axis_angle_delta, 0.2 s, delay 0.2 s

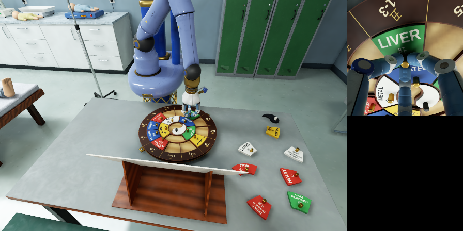R 278 278 43, -4 -2 -100, 97 25 -4, 7, tips 0 -11 146, 10 6 146, -10 6 146. Base. Camera 1004 338 659, -74 -15 -65, -17 98 -3

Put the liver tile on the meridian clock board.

position: 0.0 0.0 -0.5; rotation: 0.97 0.23 -0.11 0.1; gripper: 0.0; thumb: 0.0 0.8 -0.4; index: -1.0 -0.6 -0.6; middle: 1.0 -0.6 -0.6
base: 0.0 0.0 0.0
